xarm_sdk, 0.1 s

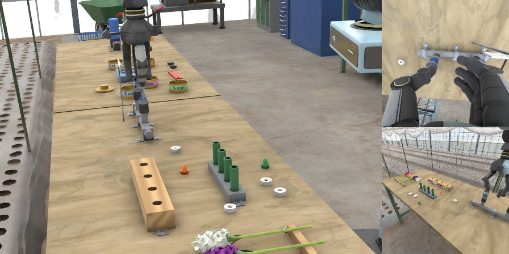R 766 -62 178, -1 2 -100, 23 -97 -2, 45, tips 0 -34 175, 30 34 178, 0 34 178, -30 34 178. Camera 566 1678 604, 3 -94 -33, -100 -1 -5
arm.set_servo_cartesian([766.0, -61.8, 178.2, -178.6, 0.0, 13.3])
arm.set_gripper_position(250)
arm.move_thumb(0.0, -33.8, 175.5)
arm.move_index(30.3, 34.3, 178.0)
arm.move_middle(0.0, 34.3, 178.0)
arm.move_ring(-30.3, 34.4, 178.2)

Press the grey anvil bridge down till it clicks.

arm.set_servo_cartesian([764.1, -60.2, 199.6, -180.3, 0.1, 13.3])
arm.set_gripper_position(388)
arm.move_thumb(0.0, -52.7, 177.6)
arm.move_index(30.3, 40.0, 178.0)
arm.move_middle(0.0, 40.4, 178.0)
arm.move_ring(-30.3, 40.2, 178.2)
